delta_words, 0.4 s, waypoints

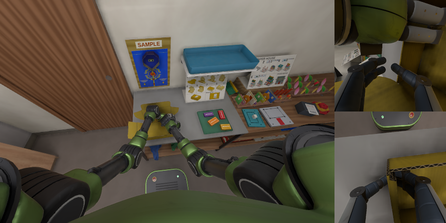R 58 926 383, -3 100 0, -99 -3 -13, 3, tips 0 -7 141, 12 13 145, -12 13 145. L 47 845 461, 84 53 12, -52 85 -8, 10, tips 0 10 142, 12 -17 146, -12 -17 146. Base. Head -6 57. Camera 1726, 0 84 54, 100 0 0

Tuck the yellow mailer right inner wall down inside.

R down 11 near 1 tipaway 0 close 3t500516492i500477487m500481490 L left 4 down 16 near 2 tipaway 0 open 14t500515506i500500500m500500500 B500500500 E501500
